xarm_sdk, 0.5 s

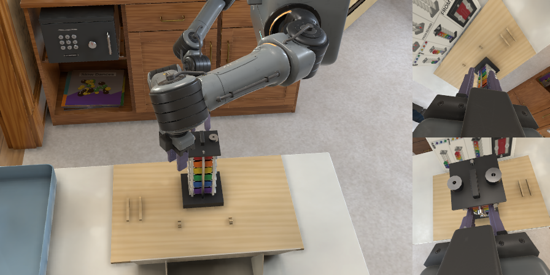R 239 14 214, 0 64 -77, 100 0 0, 34. L 318 195 300, 0 0 -100, 55 -83 0, 32. Base. Camera 352 1223 1449, -8 -69 -72, -100 9 1
right.set_servo_cartesian([238.5, 13.7, 214.3, -179.9, -39.8, 90.0])
right.set_gripper_position(308)
left.set_servo_cartesian([318.3, 194.6, 299.6, 180.0, -0.2, 33.6])
left.set_gripper_position(289)
base.move(0.0, 0.0, 0.0)

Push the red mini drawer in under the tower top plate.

right.set_servo_cartesian([238.5, -30.4, 217.1, -179.9, -39.8, 89.9])
left.set_servo_cartesian([318.4, 194.7, 299.5, 180.0, -0.2, 33.6])
